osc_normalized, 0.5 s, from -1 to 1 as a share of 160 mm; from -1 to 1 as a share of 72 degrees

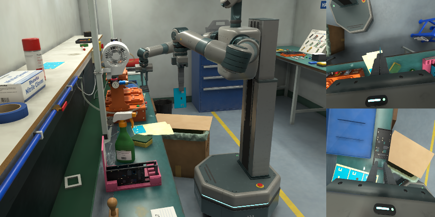R 584 -486 61, 0 -31 -95, -100 0 0, 20. L 444 337 238, 0 1 -100, 1 100 1, 0. Base. Camera 692 1726 632, -10 -94 -33, -99 12 -3

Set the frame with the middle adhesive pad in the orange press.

[-0.001, 0.004, -0.215, 0.000, 0.000, 0.000, 0.68, 0.000, 0.000, 0.000, 0.000, 0.000, 0.000, 0.99, 0.000, 0.000, 0.000]
